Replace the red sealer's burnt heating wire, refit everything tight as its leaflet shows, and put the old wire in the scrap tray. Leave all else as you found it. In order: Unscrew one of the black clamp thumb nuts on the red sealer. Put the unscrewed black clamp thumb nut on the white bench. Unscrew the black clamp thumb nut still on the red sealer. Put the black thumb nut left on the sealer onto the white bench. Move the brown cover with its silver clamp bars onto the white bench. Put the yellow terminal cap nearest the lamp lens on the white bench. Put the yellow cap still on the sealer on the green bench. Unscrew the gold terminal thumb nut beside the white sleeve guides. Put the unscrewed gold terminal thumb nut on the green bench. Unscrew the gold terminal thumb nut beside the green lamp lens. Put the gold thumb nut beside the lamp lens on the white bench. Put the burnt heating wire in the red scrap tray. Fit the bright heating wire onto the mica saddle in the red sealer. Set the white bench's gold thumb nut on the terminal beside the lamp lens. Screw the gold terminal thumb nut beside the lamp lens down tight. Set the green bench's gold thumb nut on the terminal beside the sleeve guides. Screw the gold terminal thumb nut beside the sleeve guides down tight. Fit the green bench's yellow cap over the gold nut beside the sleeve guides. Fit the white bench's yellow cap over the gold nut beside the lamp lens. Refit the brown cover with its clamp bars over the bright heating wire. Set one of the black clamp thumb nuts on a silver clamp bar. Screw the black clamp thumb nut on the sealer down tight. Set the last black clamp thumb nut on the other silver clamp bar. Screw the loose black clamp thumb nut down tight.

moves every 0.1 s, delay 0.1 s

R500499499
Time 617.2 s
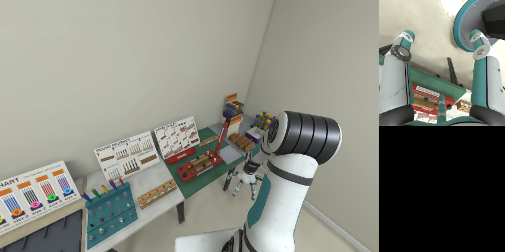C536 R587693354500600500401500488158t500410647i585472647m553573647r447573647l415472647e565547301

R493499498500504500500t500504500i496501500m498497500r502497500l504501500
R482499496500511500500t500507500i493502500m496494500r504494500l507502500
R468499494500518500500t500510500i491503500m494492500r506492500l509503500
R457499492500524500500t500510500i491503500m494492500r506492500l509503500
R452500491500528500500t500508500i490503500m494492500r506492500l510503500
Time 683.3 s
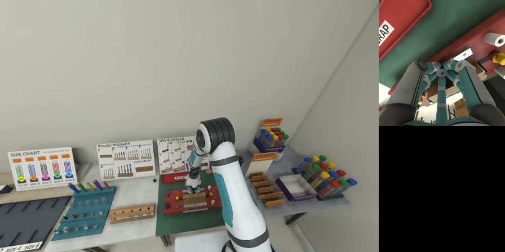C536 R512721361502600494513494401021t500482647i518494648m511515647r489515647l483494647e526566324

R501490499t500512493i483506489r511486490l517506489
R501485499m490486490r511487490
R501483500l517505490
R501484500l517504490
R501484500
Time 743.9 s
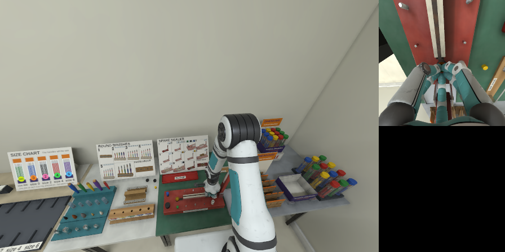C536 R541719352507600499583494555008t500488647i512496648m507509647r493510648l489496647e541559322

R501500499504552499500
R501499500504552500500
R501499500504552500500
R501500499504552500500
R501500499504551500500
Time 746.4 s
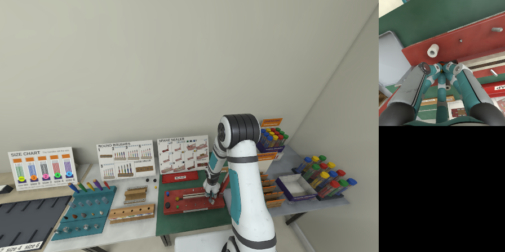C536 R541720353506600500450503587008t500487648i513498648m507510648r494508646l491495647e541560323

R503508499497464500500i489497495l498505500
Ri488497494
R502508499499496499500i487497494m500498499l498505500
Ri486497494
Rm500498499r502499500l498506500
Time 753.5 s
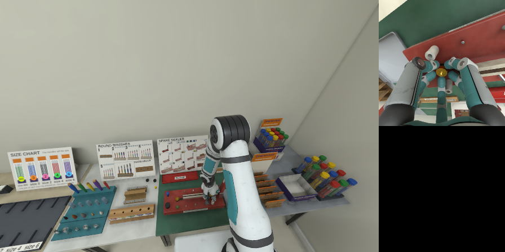C536 R541722352518598502463505593028t500478647i521493647m513518647r487517647l479493647e536563324

Rr501501500
Rt500501500i499500500r501500500l501500500
Rt500505500i496501500m498497500r503497500l504501500
Rt500505500i495502500m497496500r504496500l505502500
Rt500505500i495502500m497496500r504496500l505502500
Rt500500499i495502500m497496500r501500500l501501500
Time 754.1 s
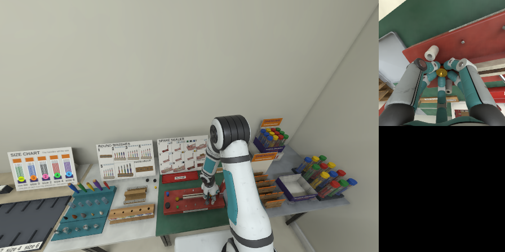C536 R541722352518598502463505593023t500481647i518494647m512516647r488515647l482494647e536563324

Rt500505498i495502497m497496498r504495497l505502497
Rt500510495i488504493m493491494r508489493l512504493
R501496499t500513494i485505491m491488491r510486491l516505491
R501490499t500510495i487504493m493489493r508488492l514504493
R501484499r508488492l513504493
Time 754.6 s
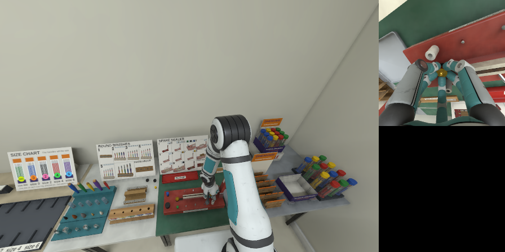C536 R541721352518598502463505593019t500482647i516495647m510515647r490514647l484495647e536562324

R501482499
R501481499r507488493
R501480499
R501485499
hold
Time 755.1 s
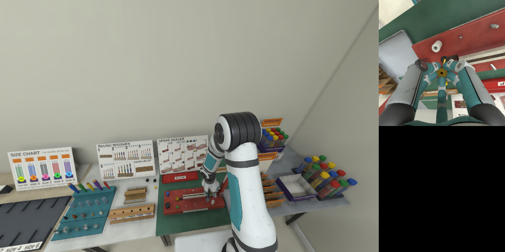C536 R541712352518598502463504593019t500482647i516494647m510514647r490514647l484494647e537555316

hold
hold
hold
R500492507500506500500
R499485518500512501500
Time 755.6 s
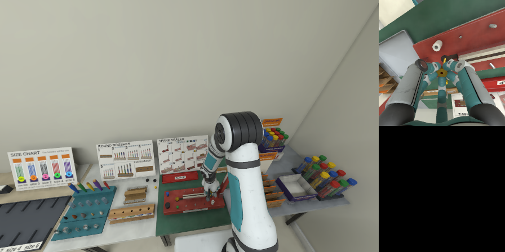C536 R541711352518598502463505593019t500482647i516494647m510514647r490514647l484494647e538554315

R497488532500518501500
R495496543500521501500
R494502549500523501500t500511494i487505492m493488492r507487492l514505492
R494505549501523501500t500512494i485505491m492487491r508485491l515505491
R495514544501523500500t500513493i483506490m491485490r509484490l517506490
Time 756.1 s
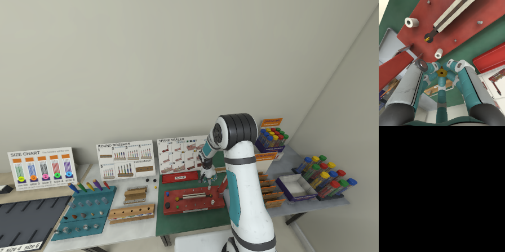C536 R538708373516599496499505600019t500482647i516495647m510514646r490514647l484495647e538559320

R496525537500523500500t500514492i483506489m491485490r510483489l518506489
R497537526500523500500
R499543515500522499500r509483489
R501542505500518499500
R501536501501514499500
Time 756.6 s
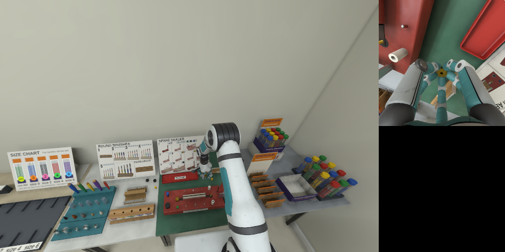C537 R536726388514598488540505591019t500483647i516495646m510514646r490514647l484495647e537578336

R501526499
R500517499501502500500
R500508499
hold
hold
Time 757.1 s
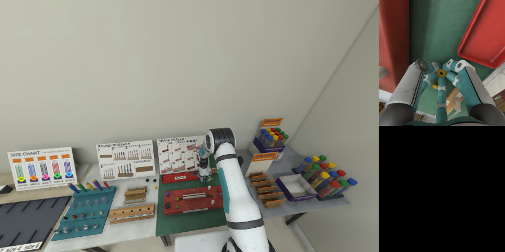C536 R536736388513598488549504587019t500483647i515495646m509514646r489514647l484494647e536588342

Rt500507497i492503496m496492496r505491495l509504495
Rt500501500i499500500m500499500r500499500l501500500
Rt500499500i501500500m500501500r500501500l499500500
Rm501501500
Rt500500499i502500500m501501500r500500499
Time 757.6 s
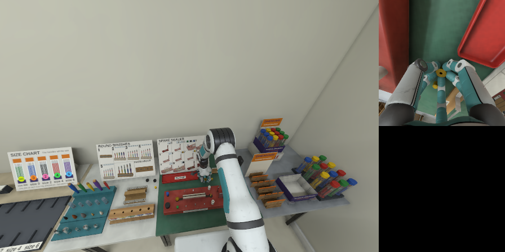C536 R536736388513598488549504587022t500481647i516495646m509515646r488515648l481494648e536588342

Rt500499499m502501500r500500499l500500499
Rt500498499i503499500m502502500r499501499
Ri504499501m503503501
R501493499l500500499
R501481499
R499468497501504500500m501501501
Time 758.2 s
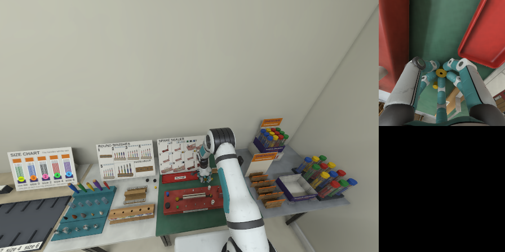C537 R536735388513598488549504587026t500479646i518494646m511517646r487517646l480494647e536588341

R497457495503512500500m500499500
R491453490504519500500m500499500r501500500
R483456484504521500500
R474465477504522501500
R467475472504522501500m501500500
